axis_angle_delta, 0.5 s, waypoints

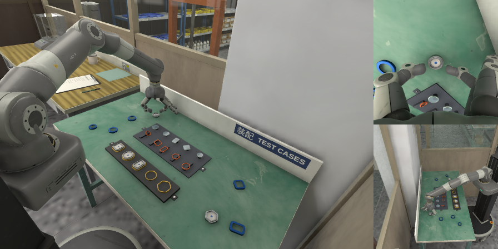R 756 -30 26, 0 0 -100, 42 -91 0, 42, tips 0 -34 158, 30 119 162, 0 32 160, -30 125 157. Base. Camera -180 -493 685, 78 22 -58, 31 -95 6

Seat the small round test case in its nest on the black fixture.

position: 0.0 -0.1 -2.0; gripper: 3.6; thumb: 0.0 0.7 0.0; index: 0.0 0.6 -0.6; middle: 0.0 -0.5 0.0; ring: 0.0 0.0 0.0
base: 0.0 0.0 0.0
